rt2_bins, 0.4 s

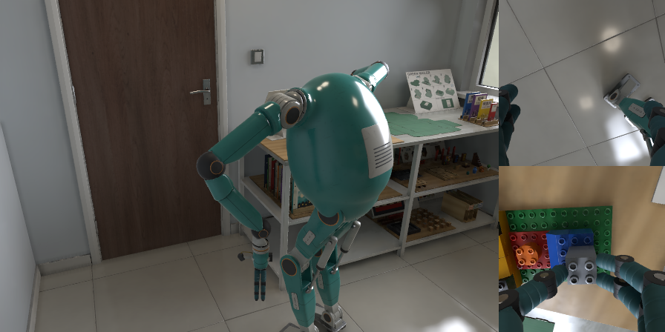R 342 -739 876, -1 -1 -100, 100 -3 -1, 28, tips 0 -23 145, 12 22 146, -12 22 146. L -8 395 521, 0 -1 -100, 67 -75 1, 126, tips 0 75 145, 12 -74 147, -12 -74 147. Base. Camera -836 1262 1480, 66 -65 -38, -70 -71 0

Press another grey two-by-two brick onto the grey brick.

0 128 129 143 128 128 130 170 128 121 128 128 134 128 128 135 128 128 128 128 128 128 128 0 128 128 128 128 128 128 128 128 128 128 128 128
